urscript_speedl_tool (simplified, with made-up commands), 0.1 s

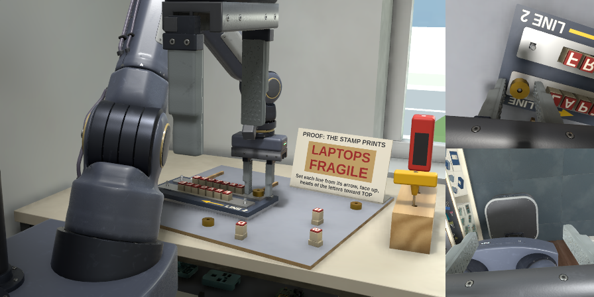R 2 89 449, 0 100 0, -43 0 -90, 110. L 80 380 1184, 0 100 -1, -92 0 39, 35. Base. Camera 427, 0 24 97, 100 -1 0

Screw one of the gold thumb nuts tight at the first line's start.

right: speedl(in_tool([0.000, 0.000, 0.000, 0.00, 0.00, 0.00]), a=5)
right: rq_move(0)
left: speedl(in_tool([0.000, 0.000, 0.000, 0.03, 0.01, -2.18]), a=5)
left: rq_move(173)
set_base([0.000, 0.000, 0.00])
